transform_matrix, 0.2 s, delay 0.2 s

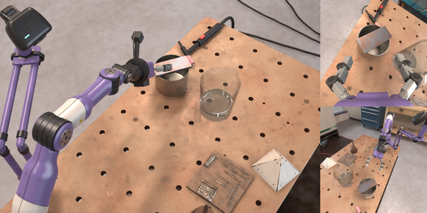R 325 454 167, 46 61 -65, 89 -33 32, 82. Camera 263 -277 1001, 6 58 -82, 99 -12 -1
matrix: 0.017 0.887 0.461 0.325 0.721 -0.331 0.608 0.454 0.692 0.322 -0.646 0.167; gripper: 0.082

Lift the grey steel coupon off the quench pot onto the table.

matrix: 0.369 0.740 0.562 0.349 0.486 -0.669 0.562 0.500 0.792 0.065 -0.607 0.135
